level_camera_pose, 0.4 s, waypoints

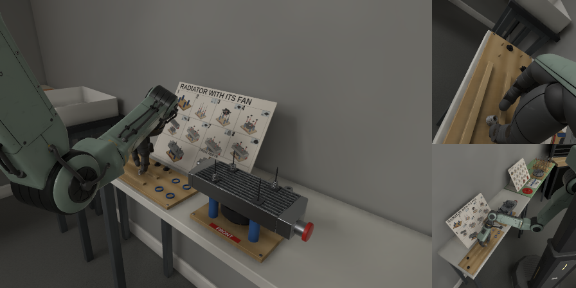R -228 412 782, 0 100 0, -62 0 78, 12, tips 20 34 148, 21 79 150, 8 52 90, -14 48 79. Base. Camera 445, 1 39 92, 100 -4 0
R443603445500600500438500578012t500500500i500500500m500500500r500500500 B500500500

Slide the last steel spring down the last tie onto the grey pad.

R442606445500600500438500578012t500499501r500500499
